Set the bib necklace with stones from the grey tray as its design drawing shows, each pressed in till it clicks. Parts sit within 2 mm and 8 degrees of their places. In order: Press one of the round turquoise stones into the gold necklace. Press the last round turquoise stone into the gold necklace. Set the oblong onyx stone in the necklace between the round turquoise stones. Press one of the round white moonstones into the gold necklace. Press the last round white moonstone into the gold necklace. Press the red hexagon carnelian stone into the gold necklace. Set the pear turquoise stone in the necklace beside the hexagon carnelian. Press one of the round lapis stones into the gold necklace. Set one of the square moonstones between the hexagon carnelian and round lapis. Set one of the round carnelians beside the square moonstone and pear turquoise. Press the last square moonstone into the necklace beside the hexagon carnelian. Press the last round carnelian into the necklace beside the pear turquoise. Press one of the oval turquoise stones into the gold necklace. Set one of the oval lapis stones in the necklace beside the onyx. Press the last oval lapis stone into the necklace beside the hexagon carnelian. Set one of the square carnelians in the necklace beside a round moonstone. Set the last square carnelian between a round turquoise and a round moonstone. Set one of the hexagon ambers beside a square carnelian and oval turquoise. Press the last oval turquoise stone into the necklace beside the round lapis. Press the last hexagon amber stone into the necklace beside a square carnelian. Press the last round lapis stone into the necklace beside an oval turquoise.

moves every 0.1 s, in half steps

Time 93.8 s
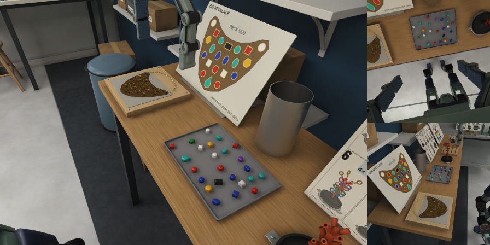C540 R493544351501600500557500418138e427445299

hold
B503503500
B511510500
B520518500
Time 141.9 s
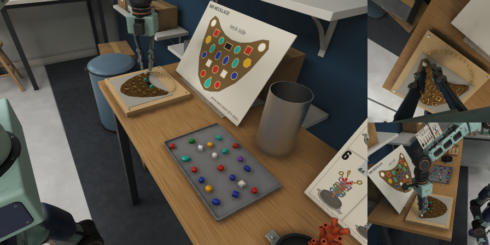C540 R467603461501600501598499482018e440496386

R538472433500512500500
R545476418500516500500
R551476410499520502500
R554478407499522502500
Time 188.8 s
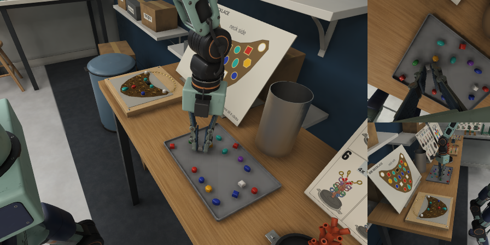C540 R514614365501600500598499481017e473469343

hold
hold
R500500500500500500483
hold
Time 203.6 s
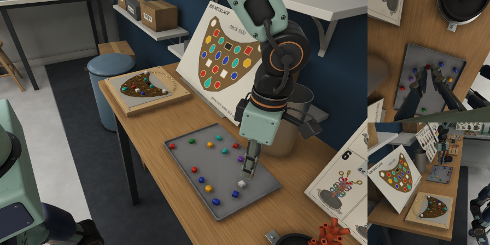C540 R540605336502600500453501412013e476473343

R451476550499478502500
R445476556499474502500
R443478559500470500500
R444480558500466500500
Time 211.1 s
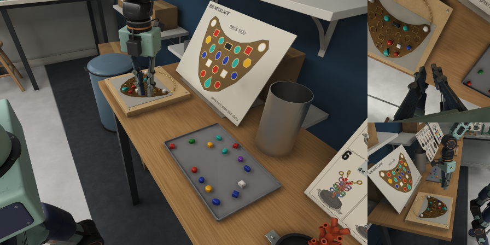C540 R475597405501600501595499469018e443461356

R574484421499522502500e519484464
R575488419499520502500
R576492418498520499500
R574494421498520499500
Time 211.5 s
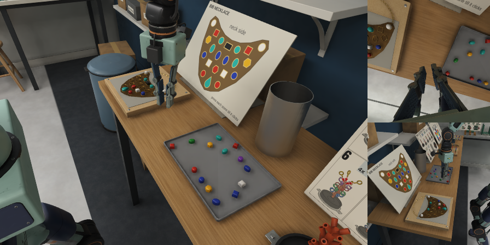C540 R492594387501600501589500455018e448458347

R572500422498520499500
R575506422498522499500
R575510419498522499500
R574512421500520500500
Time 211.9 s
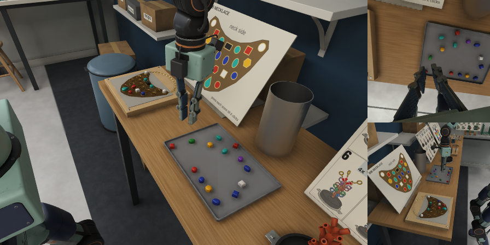C540 R507595370501600500581499441018e456458342

R575514422500520500500
R574516424498520499500
R572520422498522499500
R571524424498522499500
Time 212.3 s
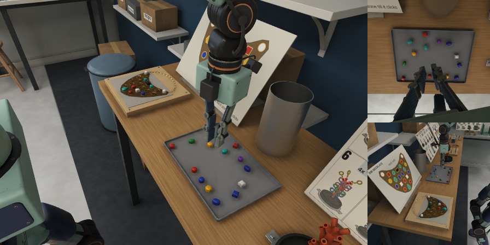C540 R523598352501600500570499429018e467462337

R569528427501520498500
R561530436501518498500
R547534450498516499500
R531536466498514499500
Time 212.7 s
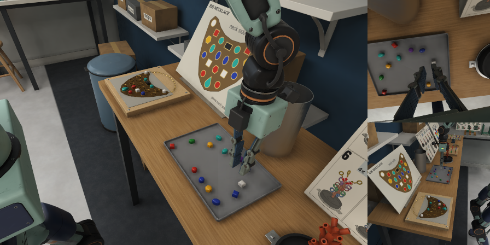C540 R536605338501600500560499420018e478469333

R516528484500508497500
R505520494500504497500
R500510500500502500500
R500506500
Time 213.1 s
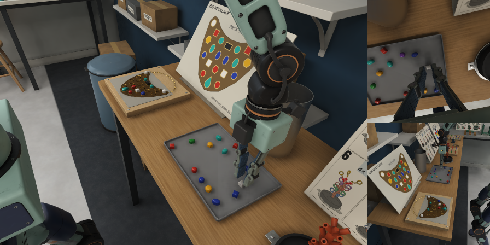C540 R538610336501600499556499417018e481472333

hold
hold
hold
R499508502
R500514503
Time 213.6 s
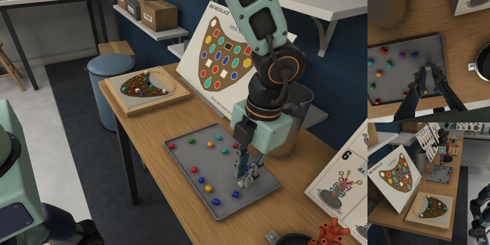C540 R538611336501600499556499417018e481473333

R500516503
R500514500
R500512500
R500508500
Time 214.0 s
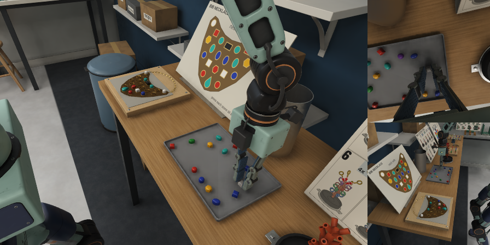C540 R538614336501600499556499417018e483475334

R500506500
hold
hold
R500500500500500500482
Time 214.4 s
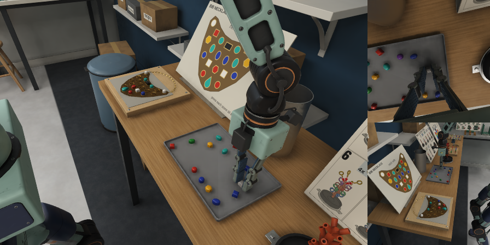C540 R538615336501600499556499417018e483475334

hold
hold
hold
hold
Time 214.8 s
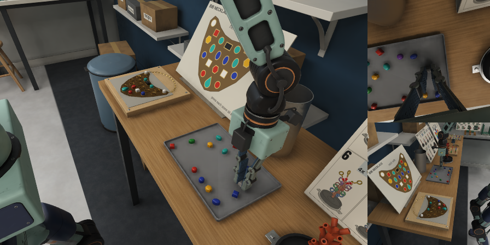C540 R538615336501600499556499417012e483475334

hold
R500494500
R500486500
R500476500
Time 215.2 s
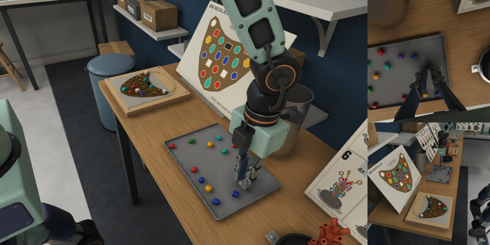C540 R538613336501600499556499417012e483474334

R499468502
R490466512500498500500
R478466526500494500500
R464468546500488500500e461474522
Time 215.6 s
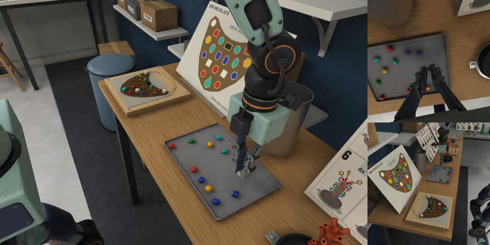C540 R537607338501600500557499418012e478469334

R450470560499482502500
R440472575499476502500
R434472583500470500500
R432474584500466500500
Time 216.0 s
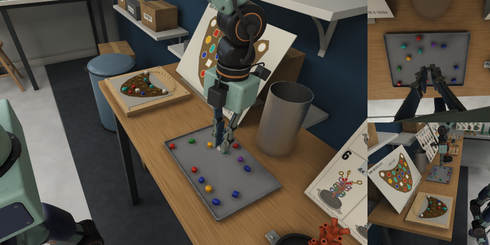C540 R524600355502600500571498430012e467463339

R432476584500466503500
R432478584500464503500
R432482584500464500500
R431484586500464500500
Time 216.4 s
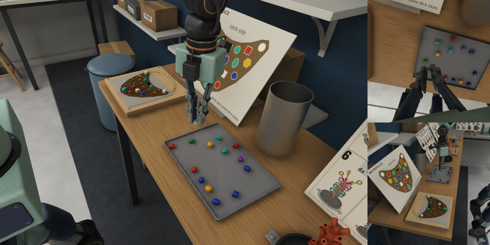C540 R509595373501600500587499451012e457460343

R430486587500464500500
R433490587502466501500
R430494587502466501500
R431498586502464501500
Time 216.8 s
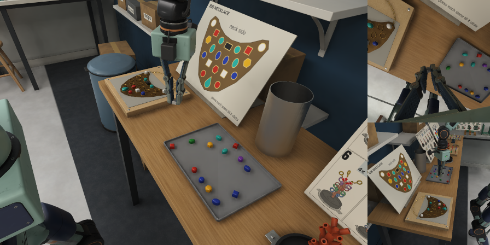C540 R494593393501600500597499476012e451459349

R433500587500464500500
R433504587500464500500
R430508587502464501500e475518542
R431510586502464501500e477522543
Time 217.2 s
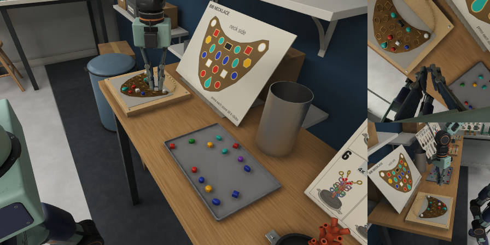C540 R479593412501600500600499503012e446463357

R431512586500466500500
R434514586501466498500
R433516587503464500500
R435520581502466501500
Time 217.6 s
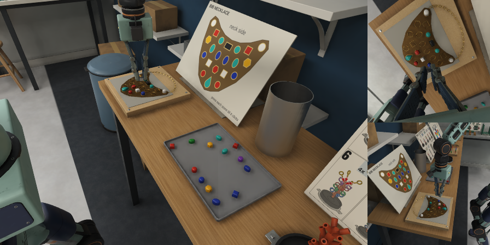C540 R464596431501600500595499530012e442470367

R445524569502470501500
R457528555503474500500
R471530538503478500500
R483526520502486501500
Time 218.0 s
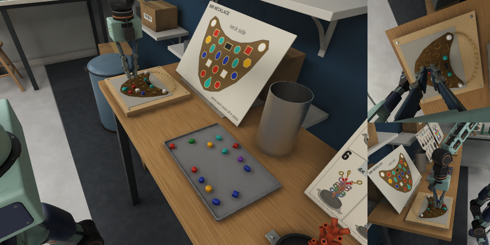C540 R455602443501600501587498549012e440478375

R495520509502492501500
R500512503
R500506500
hold
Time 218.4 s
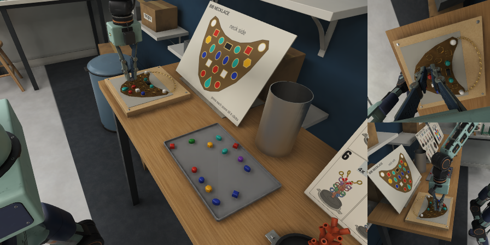C540 R454605445501600501586499552012e440480377

hold
hold
R501508498
R502516501
R502516501
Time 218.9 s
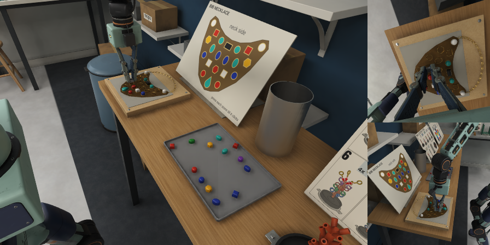C540 R454607444501600501586499552012e441481377

R500512500
R500508500
R500508500
R500508500
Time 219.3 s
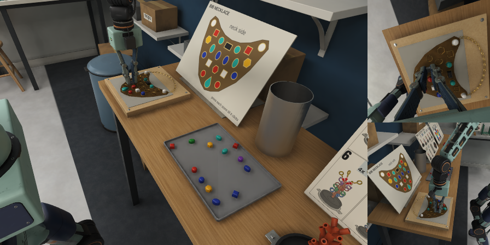C540 R454609445501600501586499552012e441482378

R500510500
R500516500
R500522500
R500526500
